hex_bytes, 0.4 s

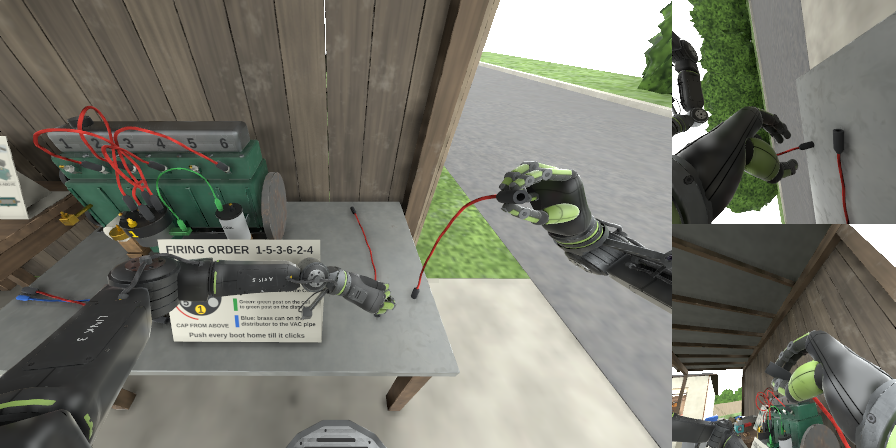R 263 191 278, -99 -4 -12, -2 -86 50, 14, tips 16 32 124, 23 61 125, 7 61 125, -10 43 56, -22 42 51. L 117 556 335, 53 64 56, -73 0 68, 34, tips 15 -22 125, 24 -71 126, 6 -71 125, -10 -40 66, -21 -39 60. Base. Head 0 41. Camera 677, 0 66 75, 100 0 0

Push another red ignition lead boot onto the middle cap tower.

7818527D3800800800FFF7EA7FF801800800800800800800800800800800800800802800807800800800A42800800800800800800800800800800800800800800800800800800800800
